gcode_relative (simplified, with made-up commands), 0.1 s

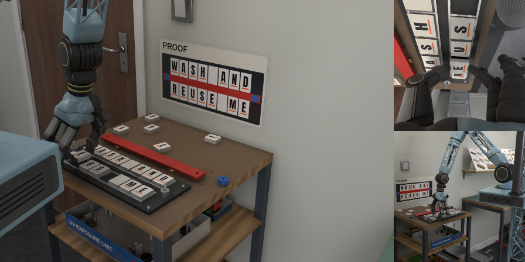R 543 158 52, 5 16 -99, -96 27 -1, 39, tips 0 -33 176, 30 94 176, 0 30 178, -30 100 174. Base. Camera -215 -483 524, 85 34 -40, 38 -92 2

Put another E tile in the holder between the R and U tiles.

G91 G1 X-0.3 Y0.3 Z-4.1 A0.0 B0.0 C0.0 S23.8
M100 (ring) 0.0 -1.9 1.0
